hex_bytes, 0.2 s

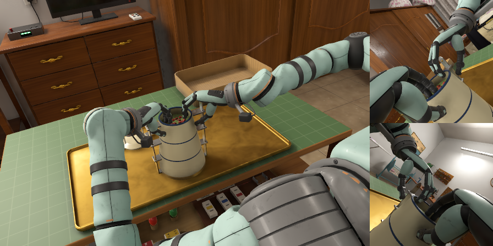R -29 425 650, -57 82 8, -77 -57 30, 24, tips 13 21 104, 18 57 105, 3 58 105. L -99 425 622, 31 87 37, -37 47 -80, 25, tips 13 -21 104, 18 -57 105, 3 -59 105. Camera 600, -6 56 83, 99 11 0

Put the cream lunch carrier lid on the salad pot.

87A8726F7800800800B498008008008008008008008008008567536B67E87F47A39527FC8358007FC7B88008017C4800
